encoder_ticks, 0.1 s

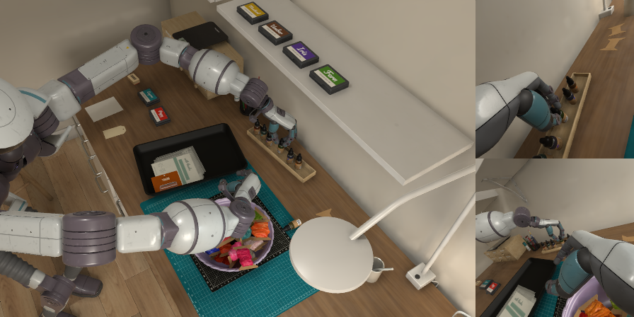R joints 147 6 -137 75 -144 -43 -42, 759 251 168, -64 57 -52, 67 75 -1, 27, tips 21 25 153, 22 91 154, 9 54 93. L joints 140 64 -115 81 78 -46 34, 880 553 73, 0 0 -100, -99 -17 0, 10, tips 22 -43 153, 34 -74 154, 9 -72 154. Torso joints 281. Camera 1001 -659 1359, -16 64 -76, 97 24 0
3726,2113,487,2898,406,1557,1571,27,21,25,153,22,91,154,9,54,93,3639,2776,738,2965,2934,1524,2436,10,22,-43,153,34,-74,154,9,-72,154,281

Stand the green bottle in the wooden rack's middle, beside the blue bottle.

3723,2112,486,2896,406,1557,1571,27,21,25,153,21,91,155,9,55,92,3635,2774,729,2962,2933,1536,2441,0,23,-51,151,33,-66,152,9,-70,154,282
